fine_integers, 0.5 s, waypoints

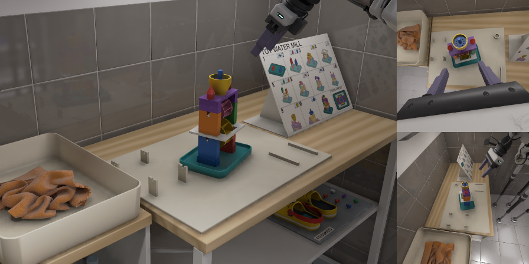R 601 195 345, 54 6 -84, 11 -99 0, 70. Base. Camera 28 1183 590, 57 -73 -38, -78 -62 2
60088,19546,34510,-29785,-1679,-8847,7011,0,0,0

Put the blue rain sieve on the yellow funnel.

done
